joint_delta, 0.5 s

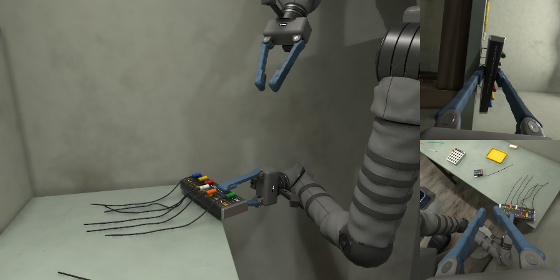R joints 157 -15 -130 102 33 37 -91, 327 271 312, -9 64 -77, 99 14 0, 18. L joints 5 4 -33 94 -35 -143 48, 430 314 27, 20 98 8, -1 -8 100, 24. Camera -161 899 417, 71 -65 -28, -69 -73 -5

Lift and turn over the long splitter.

L490571459570515537460476
